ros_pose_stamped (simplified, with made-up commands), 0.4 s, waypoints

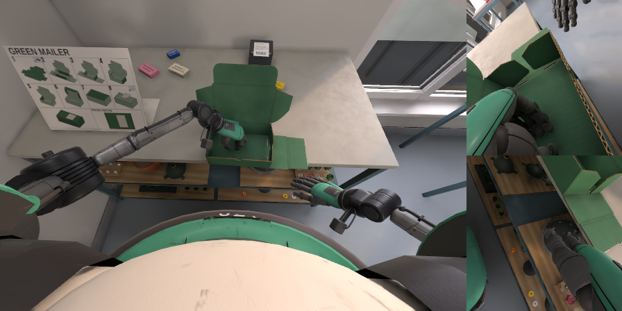R 216 -267 774, -20 -7 -98, 81 55 -20, 30, tips 55 104 74, 26 143 97, 5 153 102, -17 145 97, -40 123 85. L 427 18 799, 0 4 -100, -11 99 4, 15, tips 15 -31 125, 21 -61 126, 4 -62 125, -12 -62 121, -27 -65 109. Base. Head 2 60. Camera 79 3 1385, 47 2 -88, 4 -100 0
right_pose: {position: {x: 0.2161, y: -0.2668, z: 0.7742}, orientation: {x: -0.469, y: -0.877, z: 0.076, w: 0.071}}
right_gripper: {position: 0.0295}
right_thumb: {thumb_x: 0.0554, thumb_y: 0.1037, thumb_z: 0.0741}
right_index: {index_x: 0.0265, index_y: 0.1432, index_z: 0.0971}
right_middle: {middle_x: 0.0048, middle_y: 0.1533, middle_z: 0.1017}
right_ring: {ring_x: -0.0175, ring_y: 0.1449, ring_z: 0.0973}
right_little: {little_x: -0.0401, little_y: 0.1230, little_z: 0.0852}
left_pose: {position: {x: 0.4272, y: 0.0177, z: 0.7987}, orientation: {x: -0.054, y: 0.998, z: 0.018, w: 0.001}}
left_gripper: {position: 0.0153}
left_thumb: {thumb_x: 0.0151, thumb_y: -0.0312, thumb_z: 0.1245}
left_index: {index_x: 0.0207, index_y: -0.0605, index_z: 0.1262}
left_middle: {middle_x: 0.0038, middle_y: -0.0624, middle_z: 0.1251}
left_ring: {ring_x: -0.0124, ring_y: -0.0623, ring_z: 0.1211}
left_little: {little_x: -0.0274, little_y: -0.0652, little_z: 0.1095}
base: {forward: 0.0000, left: 0.0000, turn_left: 0.000}
head: {pan: 0.037, tilt: 1.047}

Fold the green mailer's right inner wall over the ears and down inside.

right_pose: {position: {x: 0.2227, y: -0.2650, z: 0.7678}, orientation: {x: -0.471, y: -0.876, z: 0.075, w: 0.070}}
right_gripper: {position: 0.0292}
right_thumb: {thumb_x: 0.0552, thumb_y: 0.1038, thumb_z: 0.0742}
right_index: {index_x: 0.0269, index_y: 0.1430, index_z: 0.0965}
right_middle: {middle_x: 0.0044, middle_y: 0.1536, middle_z: 0.1012}
right_ring: {ring_x: -0.0177, ring_y: 0.1452, ring_z: 0.0969}
right_little: {little_x: -0.0396, little_y: 0.1226, little_z: 0.0852}
left_pose: {position: {x: 0.4225, y: 0.0208, z: 0.7815}, orientation: {x: -0.052, y: 0.998, z: 0.031, w: -0.003}}
left_gripper: {position: 0.0246}
left_thumb: {thumb_x: 0.0150, thumb_y: -0.0310, thumb_z: 0.1245}
left_index: {index_x: 0.0227, index_y: -0.0794, index_z: 0.1281}
left_middle: {middle_x: 0.0038, middle_y: -0.0626, middle_z: 0.1252}
left_ring: {ring_x: -0.0125, ring_y: -0.0622, ring_z: 0.1211}
left_little: {little_x: -0.0274, little_y: -0.0655, little_z: 0.1095}
head: {pan: 0.036, tilt: 1.045}
